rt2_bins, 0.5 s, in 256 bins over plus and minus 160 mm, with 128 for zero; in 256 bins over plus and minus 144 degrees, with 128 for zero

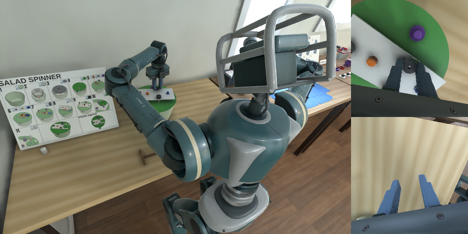R 359 -293 203, 0 -1 -100, -93 -38 0, 34. L 531 91 158, 0 0 -100, 14 -99 0, 24. Base. Camera -210 410 695, 63 -38 -68, -45 -89 9

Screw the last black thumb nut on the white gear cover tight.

0 128 128 128 128 128 128 177 128 128 128 128 128 99 255 128 128 128
